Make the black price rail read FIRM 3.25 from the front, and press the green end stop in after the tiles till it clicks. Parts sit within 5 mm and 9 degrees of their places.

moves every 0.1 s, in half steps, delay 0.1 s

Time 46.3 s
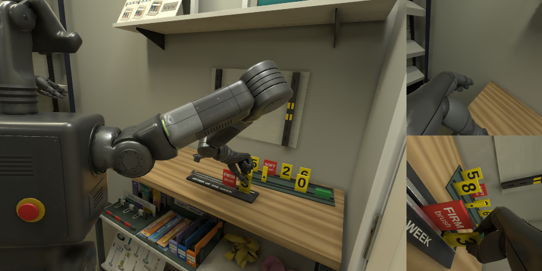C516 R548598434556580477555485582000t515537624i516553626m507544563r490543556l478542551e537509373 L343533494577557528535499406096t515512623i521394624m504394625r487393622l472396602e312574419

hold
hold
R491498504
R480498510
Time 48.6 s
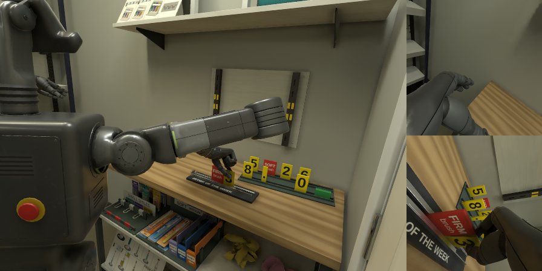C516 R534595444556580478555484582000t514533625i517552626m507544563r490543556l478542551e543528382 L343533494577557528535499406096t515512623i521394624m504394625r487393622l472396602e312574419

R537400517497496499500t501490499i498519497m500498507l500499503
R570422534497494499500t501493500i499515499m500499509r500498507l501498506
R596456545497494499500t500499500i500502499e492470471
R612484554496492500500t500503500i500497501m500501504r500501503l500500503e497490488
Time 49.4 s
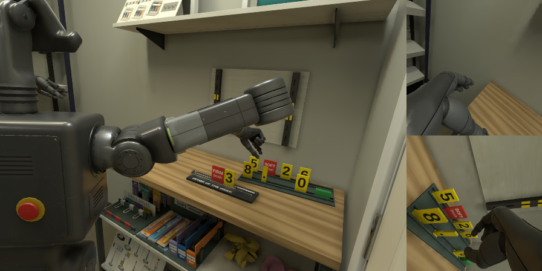C516 R562579457558579479549487586012t515528624i515567625m507543573r490541564l478540558e540516374 L343533494577557528535499406096t515512623i521394624m504394625r487393622l472396602e312574419

R540560518499494498500r500499501
R513546506
R503520501
hold
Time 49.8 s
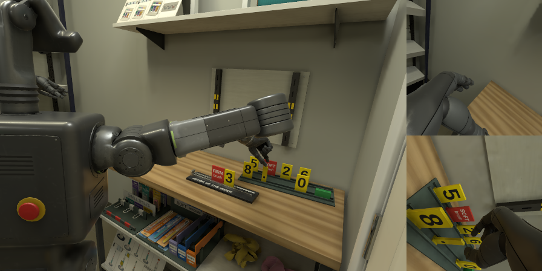C516 R573589462559578479546489588012t515528624i515566625m507543574r490540566l478540559e543525377 L343533494577557528535499406096t515512623i521394624m504394625r487393622l472396602e312574419

hold
hold
R499516498t500505500i500495500
R499534498
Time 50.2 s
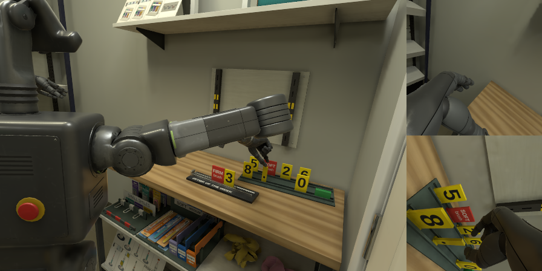C516 R573589462559578480546488588012t515528624i515566625m507543574r490540566l478540559e543525377 L343533494577557528535499406096t515512623i521394624m504394625r487393622l472396602e312574419

R497546497
R497542499t500504500i501495500
R497530499t500504500i501495500
R499518498t500504500i501495500
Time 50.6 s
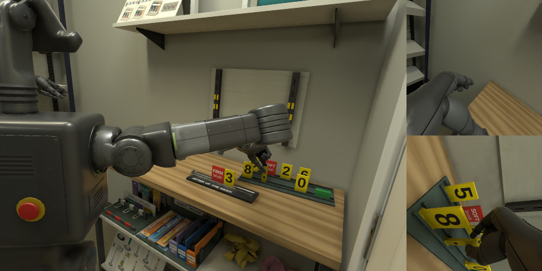C516 R573598463559578479546488588003t515534624i516560626m507543574r490540566l478540559e544531378 L343533494577557528535499406096t515512623i521394624m504394625r487393622l472396602e312574419

Rt499504500i500495500
Rt499504500i500495500
Rt500504500i501495500
Rt501503499i501496499
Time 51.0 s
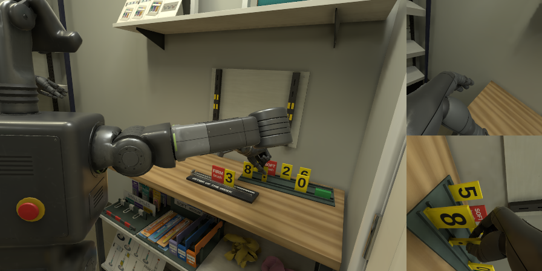C516 R573600462559578480546488588000t515537625i516556626m507543574r490540566l478540559e545533378 L343533494577557528535499406096t515512623i521394624m504394625r487393622l472396602e312574419

Rt501507497i501492497m500500498r500500498l501500499
R496484495500502500500t502512496i502489495m500500497r500500497l501500497
R491460493m500500497e492460497
R472446479t501513496i502489496m500500497r500500497
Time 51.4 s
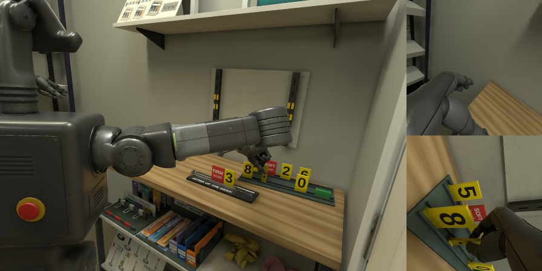C516 R573598462559578479547488588000t515538624i517554625m507543572r490540564l479540557e544533378 L343533494577557528535499406096t515512623i521394624m504394625r487393622l472396602e312574419

R443452456500502500500t501512496m500500497r500500497l500500498
R421470437500506500500i501488496m500500497l500500498
R412482428500508500500m500500497r500500497l500500498
R410494426500508500500t502511496m500500497l500501498
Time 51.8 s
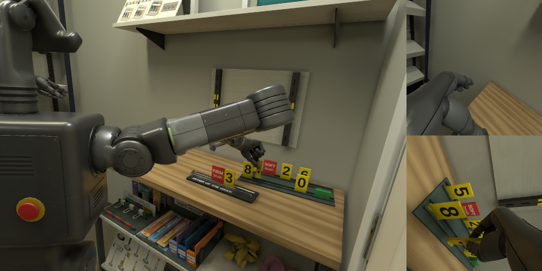C516 R562591454559578478549488587000t515539624i516555626m507543568r490540561l479540555e542521375 L343533494577557528535499406096t515512623i521394624m504394625r487393622l472396602e312574419

R411500428498508501500m500500497r500501497l500501498
R420504435498508501500
R436510448m500501498l500501498
R459512467m500501498r500501498e500504506
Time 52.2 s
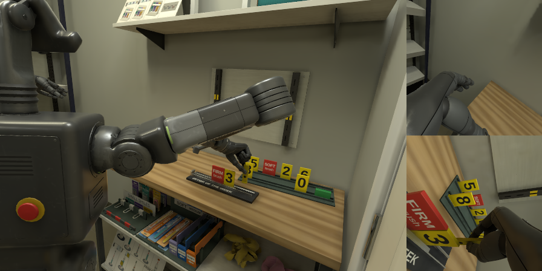C516 R546591441557578476552488584000t515538624i516554626m507543565r490541558l478541553e540516373 L343533494577557528535499406096t515512623i521394624m504394625r487393622l472396602e312574419

R481508484e499502507
hold
Rm500501499r499502499
hold
R497500499
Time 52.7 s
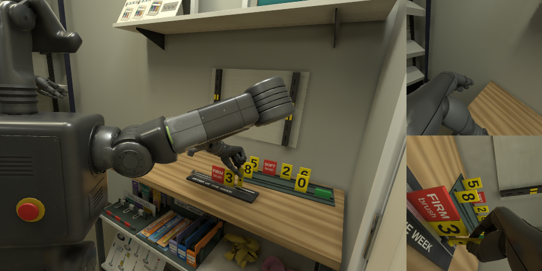C516 R542593439557578475553488584000t515538624i516554626m507545563r490542556l478541551e540517373 L343533494577557528535499406096t515512623i521394624m504394625r487393622l472396602e312574419

R497506497502502499500
R497516497
R497520497502500499500
R499520498
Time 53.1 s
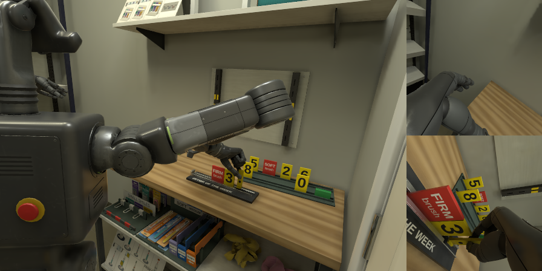C516 R542594438557578475554488583000t515538624i516554626m507545563r490543556l478541551e541518374 L343533494577557528535499406096t515512623i521394624m504394625r487393622l472396602e312574419

R499516498
R499512498
hold
hold
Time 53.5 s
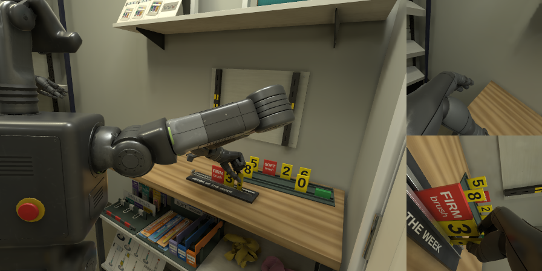C516 R542598438557578475553487584000t515538624i516554626m507545563r490543556l478541551e542521375 L343533494577557528535499406096t515512623i521394624m504394625r487393622l472396602e312574419

hold
Rt501509498i501491497
R499500498t500503499i500497499
Rt500499500i500501500
Rt500499500i500501500
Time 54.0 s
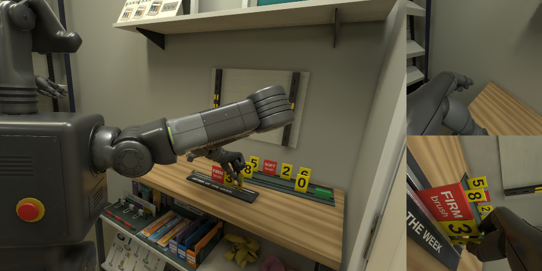C516 R542598438557578476553487584000t515538625i516555626m507545563r490543556l478541551e542521375 L343533494577557528535499406096t515512623i521394624m504394625r487393622l472396602e312574419

Rt501498500i500502500
Rt501498500i500502500
Rt500494499i499507499m500500502r500499501l500499501
R497492499t500491500i499510500m500501504r500499502l500499504
R497464499t500493500i499508500m500499505r500498506l500499503
